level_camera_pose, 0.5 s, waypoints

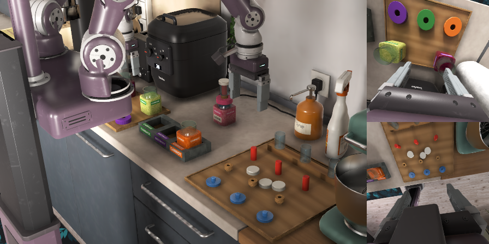R 142 595 1274, 0 100 0, 59 0 -81, 94. L -245 768 1969, 3 100 1, -61 1 79, 82. Base. Camera 914, -2 46 89, 100 5 0
R535649569500600500559500419094 L439692742503600501439501579082 B500500500

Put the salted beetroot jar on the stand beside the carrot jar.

L431695756503600501442501581082
